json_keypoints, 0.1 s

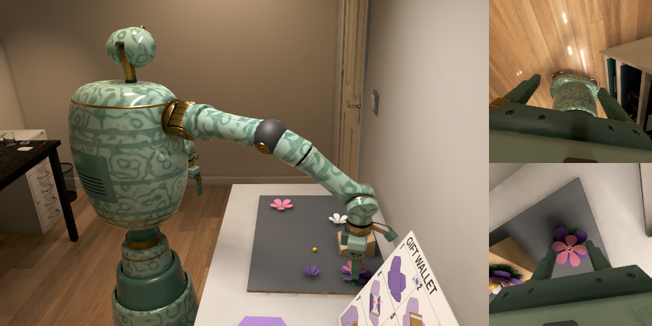R 102 -782 865, 1 0 -100, -96 -27 -1, 58. L 393 120 754, 0 0 -100, 0 -100 0, 110. Base. Camera -833 -1096 1611, 74 54 -40, 57 -82 -5
{"right": {"points": [101.2, -782.1, 985.4, 139.4, -771.2, 865.6, 64.3, -792.0, 865.1]}, "left": {"points": [393.6, 119.7, 874.1, 393.5, 54.7, 754.1, 393.5, 184.7, 754.1]}, "base": [0.0, 0.0, 0.000]}

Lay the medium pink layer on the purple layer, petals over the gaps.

{"right": {"points": [101.6, -782.1, 979.0, 139.2, -771.4, 859.2, 65.1, -791.9, 858.8]}, "base": [-0.1, 0.0, 0.000]}
